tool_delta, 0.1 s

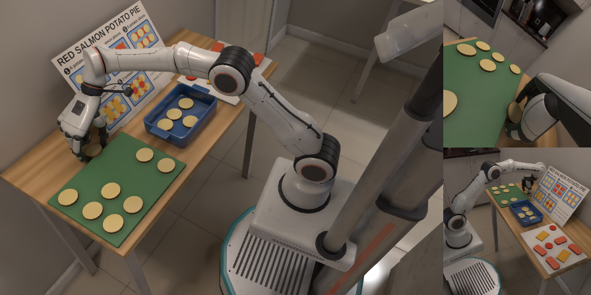R -391 887 707, -1 100 -1, -52 -1 -86, 39, tips 21 25 177, 21 108 178, 9 62 105, -14 57 94, -30 55 85. Base. Camera 909, 2 77 63, 100 -3 0

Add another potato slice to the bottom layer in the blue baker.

R500500500500500500497t500504500i500497500m499500500r500500500l500500500 B500500500
